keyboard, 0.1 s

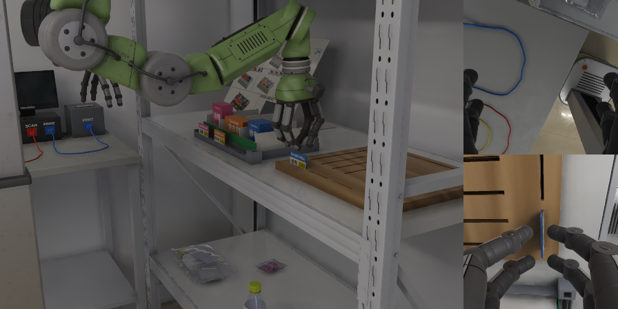R 143 284 1130, 6 100 3, -88 7 -47, 14, tips 18 -15 147, 18 15 147, -18 15 147, -18 -14 146. L -414 278 1660, 0 100 0, 72 0 -69, 126, tips 18 74 147, 18 -74 147, -18 -74 147, -18 74 147. Base. Camera 359, 0 27 96, 100 1 0

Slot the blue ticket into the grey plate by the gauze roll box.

R> f8
